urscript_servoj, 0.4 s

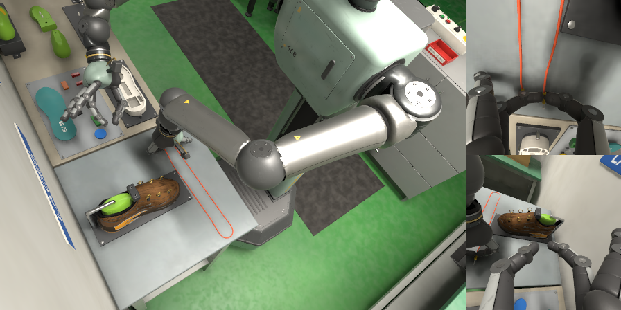R joints 48 60 -49 96 -50 24 106, 593 -178 1030, 25 85 -47, 88 0 48, 13, tips 0 -16 145, 23 103 129, 0 14 147, -23 103 129. L joints 82 -4 -109 81 -61 -5 1, 455 -137 832, 2 -17 -99, 99 11 0, 0, tips 0 11 129, 23 -91 139, 0 -7 130, -23 -88 140. Torso joints 779. Base. Camera 713 324 1779, -41 -30 -86, -82 54 20
servoj([0.8406, 1.0397, -0.8565, 1.6777, -0.8764, 0.4273, 1.8585]) # right
rq_move(229) # right
set_thumb([0.000, -0.016, 0.145]) # right
set_index([0.023, 0.103, 0.129]) # right
set_middle([0.000, 0.014, 0.147]) # right
set_ring([-0.023, 0.103, 0.129]) # right
servoj([1.4289, -0.0724, -1.9011, 1.4116, -1.0595, -0.0950, 0.0170]) # left
rq_move(255) # left
set_thumb([0.000, 0.011, 0.129]) # left
set_index([0.023, -0.091, 0.139]) # left
set_middle([0.000, -0.007, 0.130]) # left
set_ring([-0.023, -0.088, 0.140]) # left
set_torso([0.779])
set_base([0.000, 0.000, 0.0000])

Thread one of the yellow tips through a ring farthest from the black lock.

servoj([0.8196, 1.0463, -0.8664, 1.8895, -0.8571, 0.1500, 1.9494]) # right
rq_move(228) # right
set_middle([0.000, 0.015, 0.147]) # right
servoj([1.4977, 0.1428, -1.9110, 1.6992, -1.0410, -0.1537, 0.0204]) # left
set_thumb([0.000, 0.009, 0.128]) # left
set_index([0.023, -0.095, 0.136]) # left
set_middle([0.000, -0.002, 0.128]) # left
set_base([0.000, 0.000, -0.0001])
